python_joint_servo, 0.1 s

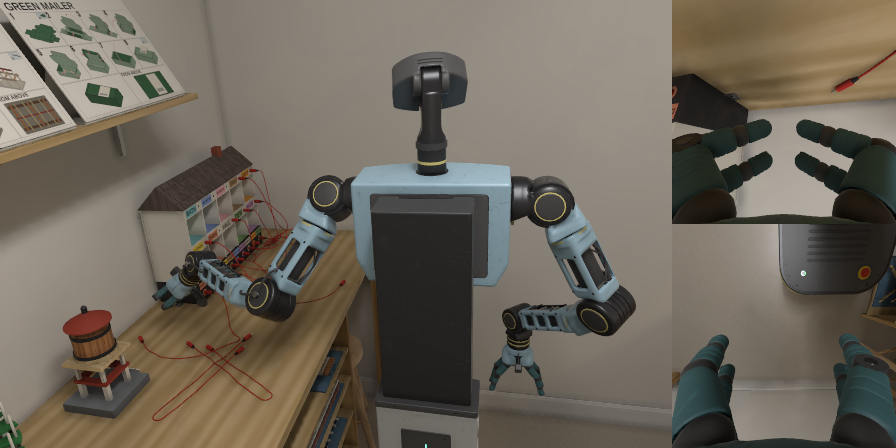R joints -6 32 -44 91 20 -64 -48, 264 -199 658, 0 0 -100, 0 100 0, 112, tips 19 -66 131, 19 66 131, -19 66 131, -19 -66 131. L joints -34 23 67 92 22 -52 -66, 136 791 933, 18 72 -67, -97 24 0, 20, tips 19 18 109, 19 -18 109, -19 -19 109, -19 19 109. Torso joints 790. Base. Camera -1065 -129 1681, 89 28 -36, 27 -96 -8
right.servo_j([-0.112, 0.565, -0.773, 1.583, 0.344, -1.114, -0.844])
right.gripper.move(0.112)
right.move_thumb(0.019, -0.066, 0.131)
right.move_index(0.019, 0.066, 0.131)
right.move_middle(-0.019, 0.066, 0.131)
right.move_ring(-0.019, -0.066, 0.131)
left.servo_j([-0.589, 0.401, 1.169, 1.606, 0.386, -0.900, -1.147])
left.gripper.move(0.020)
left.move_thumb(0.019, 0.018, 0.109)
left.move_index(0.019, -0.018, 0.109)
left.move_middle(-0.019, -0.019, 0.109)
left.move_ring(-0.019, 0.019, 0.109)
torso.move(0.790)
base.move(0.000, 0.000, 0.000)

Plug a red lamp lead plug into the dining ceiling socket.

right.servo_j([-0.113, 0.566, -0.774, 1.585, 0.343, -1.116, -0.843])
left.servo_j([-0.702, 0.495, 1.245, 1.357, 0.719, -0.746, -1.430])
